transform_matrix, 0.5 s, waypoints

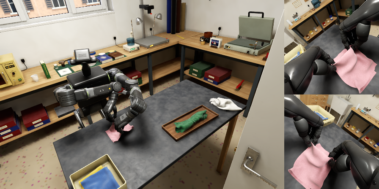R 471 -21 85, 24 2 -97, 30 -95 5, 0, tips 13 43 122, 22 54 126, 3 54 125, -13 47 122, -27 49 110. L 567 -22 84, -23 3 -97, 32 95 -5, 0, tips 15 -40 126, 20 -54 127, 3 -52 126, -13 -47 122, -28 -49 109. Base. Camera 1303 -333 823, -70 47 -54, 59 80 -8
right matrix: 0.923 0.296 0.244 0.471 0.299 -0.954 0.023 -0.021 0.240 0.052 -0.969 0.085; gripper: 0.000; thumb: 0.013 0.043 0.122; index: 0.022 0.054 0.126; middle: 0.003 0.054 0.125; ring: -0.013 0.047 0.122; little: -0.027 0.049 0.110
left matrix: -0.919 0.320 -0.231 0.567 0.323 0.946 0.027 -0.022 0.227 -0.050 -0.973 0.084; gripper: 0.000; thumb: 0.015 -0.040 0.126; index: 0.020 -0.054 0.127; middle: 0.003 -0.052 0.126; ring: -0.013 -0.047 0.122; little: -0.028 -0.049 0.109
base: 0.000 0.000 0.000

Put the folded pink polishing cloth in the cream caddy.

right matrix: 0.925 0.293 0.242 0.472 0.298 -0.955 0.019 -0.021 0.236 0.054 -0.970 0.087; thumb: 0.019 0.070 0.108; index: 0.019 0.034 0.116; middle: 0.005 0.043 0.120
left matrix: -0.916 0.324 -0.238 0.566 0.326 0.945 0.029 -0.022 0.234 -0.051 -0.971 0.086; thumb: 0.020 -0.080 0.105; index: 0.019 -0.031 0.116; middle: 0.005 -0.040 0.120
